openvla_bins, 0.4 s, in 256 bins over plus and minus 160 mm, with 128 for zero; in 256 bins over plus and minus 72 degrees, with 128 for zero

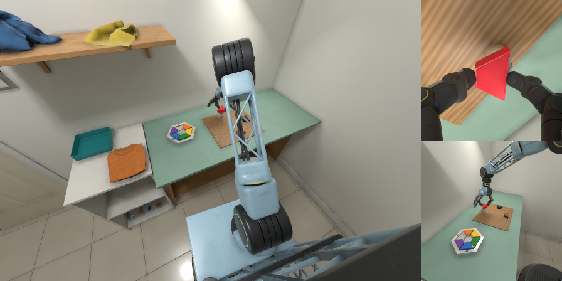R 86 -249 1059, -4 64 77, -86 -41 30, 37, tips 0 -32 176, 30 99 175, 0 29 178, -30 99 175. Camera 741, 0 -66 -75

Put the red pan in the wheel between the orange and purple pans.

48 155 110 127 141 142 38 128 128 128 128 128 128 128 128 128 128 128 128
